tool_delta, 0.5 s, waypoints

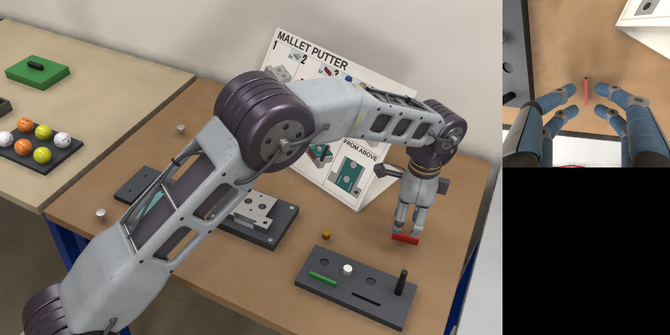R 321 781 694, -1 100 0, 34 1 94, 26, tips 18 -22 147, 18 20 146, -18 20 146, -18 -20 146. Base. Camera 842, -1 67 74, 100 1 0

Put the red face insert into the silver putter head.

R500500510499500500500t500502500i500500500m500500500r500500500 B500500500
